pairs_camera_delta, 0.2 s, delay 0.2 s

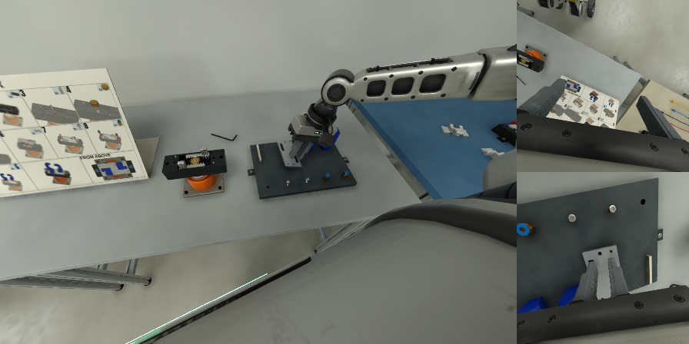R 116 -54 524, -26 60 76, -95 -1 -32, 18. L -472 -51 -9, 0 58 81, -92 32 -23, 110. Base. Head -23 54. Camera 457, 0 -58 -81

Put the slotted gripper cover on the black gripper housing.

R: position x=+2 y=+3 z=+5 rotation rx=-0.2 ry=+0.0 rz=+0.6 | L: position x=-1 y=+0 z=+1 | base forward=+0 left=+0 turn_left=+0.0 | head pan=+0.2 tilt=-0.1
